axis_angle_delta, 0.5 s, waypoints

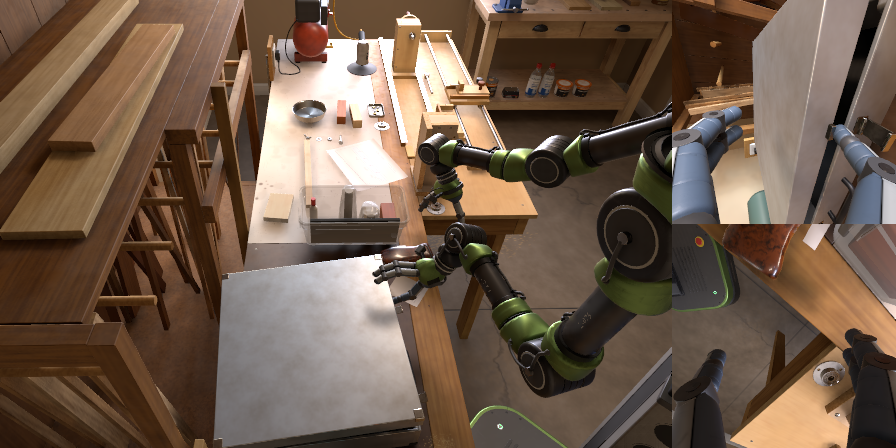R 600 -221 85, 0 0 -100, 100 0 0, 126, tips 0 -75 146, 12 74 147, -12 74 147. L 515 172 156, 57 72 -40, -26 -31 -92, 99, tips 0 62 144, 12 -54 147, -12 -54 147. Camera 98 817 1108, 49 -53 -69, -73 -69 1

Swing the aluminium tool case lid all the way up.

right position: 0.0 0.0 0.0; rotation: -0.20 -0.98 -0.05 0.1
left position: 1.7 2.2 11.3; rotation: 0.76 -0.65 0.05 5.3; gripper: 7.7; thumb: 0.0 -0.3 0.1; index: 0.0 1.0 0.0; middle: 0.0 1.0 0.0
